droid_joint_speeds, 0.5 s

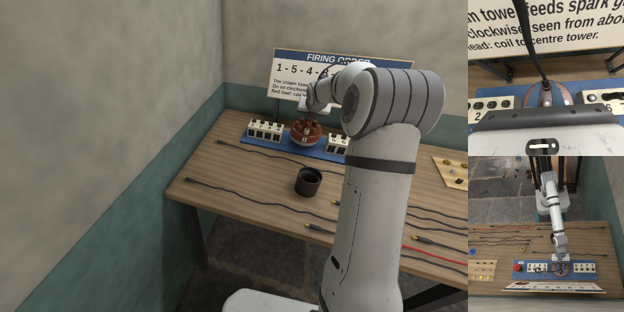R joints -3 32 86 -18 21 24, 794 12 142, 66 -8 -75, -12 -99 0, 19. Torso joints 362. Base. Camera 6 167 599, 71 15 -68, 21 -98 0

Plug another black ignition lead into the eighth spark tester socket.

[0.00, -0.21, 0.14, 0.16, 0.36, -0.54, 0.76, 0.000, 0.000, 0.000, 0.000]
